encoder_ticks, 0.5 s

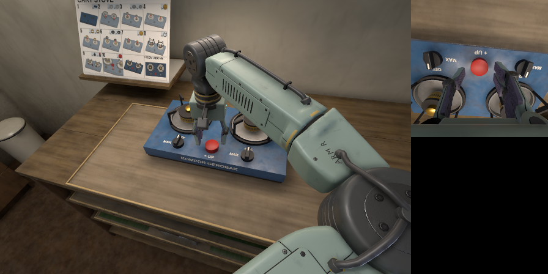R joints 31 101 -82 103 103 -94 46, 683 186 122, 0 1 -100, -46 89 1, 60. Torso joints 615. Base. Camera 390 -68 554, 49 46 -74, 62 -78 -8
2399,3202,1113,3218,3218,975,2572,60,615,0,0,2048

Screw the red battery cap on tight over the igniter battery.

2455,3280,1227,3267,3337,908,2608,80,614,0,0,2048
